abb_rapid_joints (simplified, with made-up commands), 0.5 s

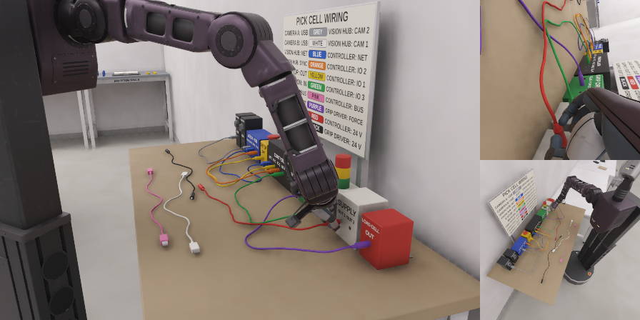R joints 5 86 -95 61 -116 -56 161, 204 -605 35, 40 -41 -82, 71 70 0, 7, tips 15 25 90, 15 53 91, 5 37 62, -8 34 53, -18 33 48. Torso joints 802. Base. Camera -541 -796 417, 84 46 -30, 47 -88 -2
MoveAbsJ [4.9,86.2,-95.0,60.9,-115.6,-56.4,161.2], v10, fine, tool0;
g_MoveTo 7.2;
Set_thumb [14.6,25.2,90.1];
Set_index [15.0,53.2,91.3];
Set_middle [5.4,36.7,61.8];
Set_ring [-8.3,34.1,53.0];
Set_little [-18.4,33.4,47.7];
Set_torso [801.9];
Set_base [0.0,0.0,0.0];

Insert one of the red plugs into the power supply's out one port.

MoveAbsJ [3.8,87.1,-95.4,64.3,-113.3,-56.7,157.9], v30, fine, tool0;
g_MoveTo 6.9;
Set_thumb [14.5,25.2,90.1];
Set_index [15.0,52.6,91.3];
Set_middle [5.4,36.8,62.0];
Set_ring [-8.3,34.2,54.8];
Set_little [-18.4,33.4,48.9];
Set_base [0.1,0.0,0.0];
